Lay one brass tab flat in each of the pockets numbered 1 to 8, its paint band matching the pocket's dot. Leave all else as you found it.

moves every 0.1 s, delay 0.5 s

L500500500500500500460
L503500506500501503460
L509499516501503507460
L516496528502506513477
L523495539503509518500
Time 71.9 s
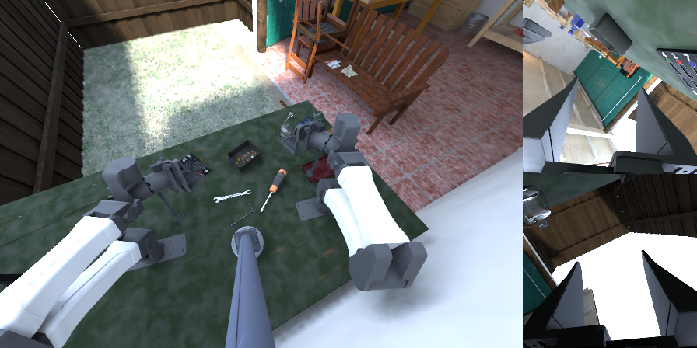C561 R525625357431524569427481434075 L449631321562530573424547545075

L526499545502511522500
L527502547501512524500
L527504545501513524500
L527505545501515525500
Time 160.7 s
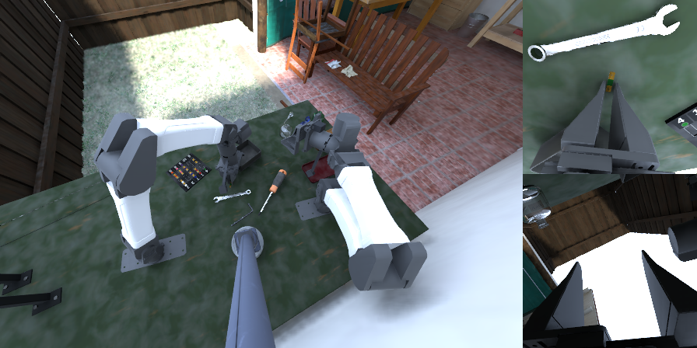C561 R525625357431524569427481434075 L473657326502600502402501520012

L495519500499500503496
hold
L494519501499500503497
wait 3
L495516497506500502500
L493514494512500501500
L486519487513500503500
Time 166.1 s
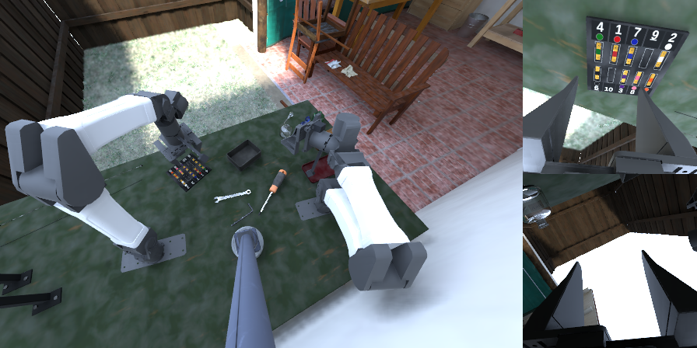C561 R525625357431524569427481434075 L432638341482595525425503434075

L472483479517512510500
L480489485513509507500
L489496492507506504500
hold
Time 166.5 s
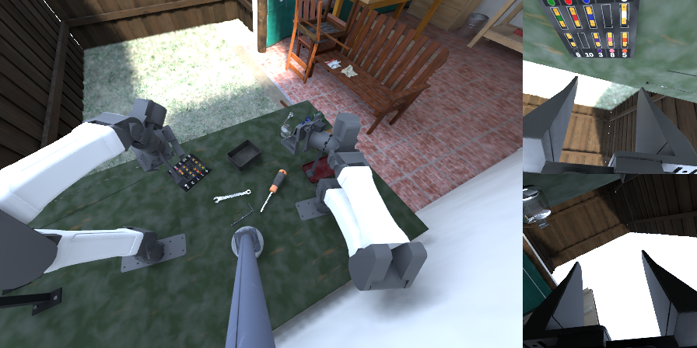C561 R525625357431524569427481434075 L417628331472580553413502451075

L499500499
hold
hold
hold
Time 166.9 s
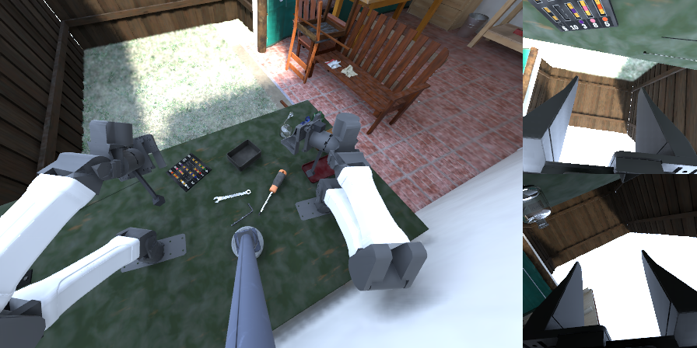C561 R525625357431524569428481434075 L409623325472566570407500462075

hold
hold
hold
hold
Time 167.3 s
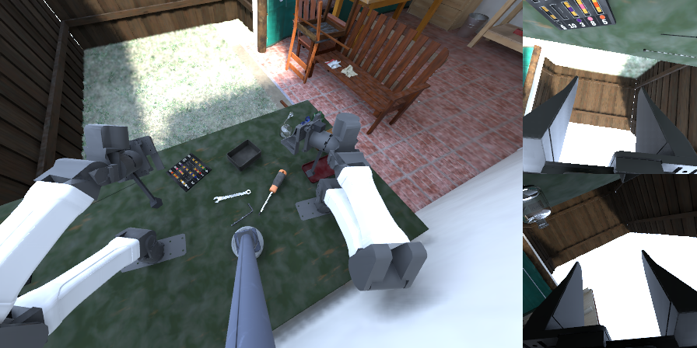C561 R525625357431524569427481434075 L409623325472565570407500463075

hold
hold
hold
hold
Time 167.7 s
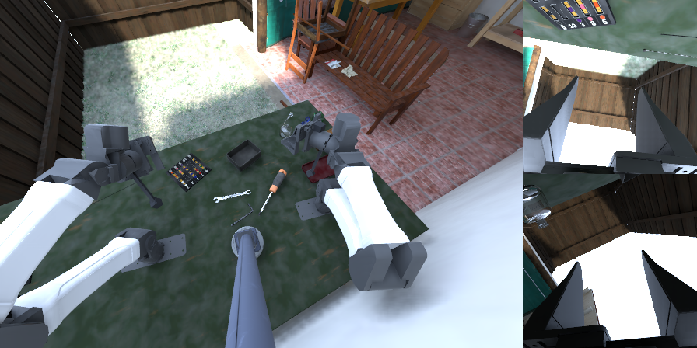C561 R525625357431524569427481434075 L409623325472565570407500463075

done
